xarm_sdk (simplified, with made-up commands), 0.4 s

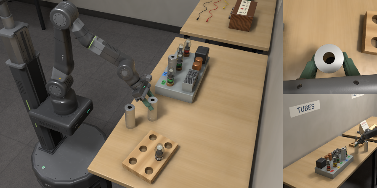R 605 22 101, 60 3 -80, 5 -100 0, 48. Base. Camera 939 -893 1029, -30 69 -66, 92 39 -1
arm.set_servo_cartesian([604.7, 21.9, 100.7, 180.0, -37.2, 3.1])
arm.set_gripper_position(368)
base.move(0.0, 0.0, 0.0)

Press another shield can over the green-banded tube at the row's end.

arm.set_servo_cartesian([605.2, 25.8, 136.6, 180.0, -37.0, 3.6])
arm.set_gripper_position(292)
base.move(0.1, -0.1, 0.0)
